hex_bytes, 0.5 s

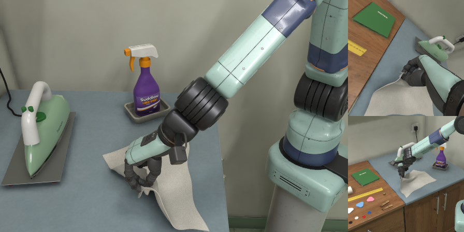R -59 557 536, 3 100 0, -99 3 16, 0, tips 16 49 123, 24 61 124, 5 58 125, -10 43 56, -22 42 51. Camera 635, 0 57 82, 100 0 0

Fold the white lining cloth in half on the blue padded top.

7E47F37E47A67F781EFFF800800800800800800800800800800800800800800800
